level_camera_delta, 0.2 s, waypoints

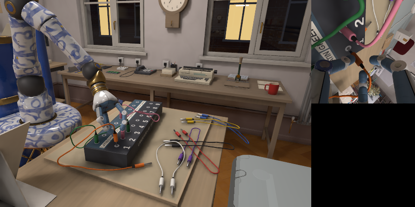R -136 344 630, 42 68 -60, 39 -73 -56, 32, tips 0 -26 147, 20 11 146, -20 11 146. Base. Camera 478, 0 36 93, 100 -1 0

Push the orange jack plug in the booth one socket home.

R500500500t500500500i500500500m499501499 B500500500
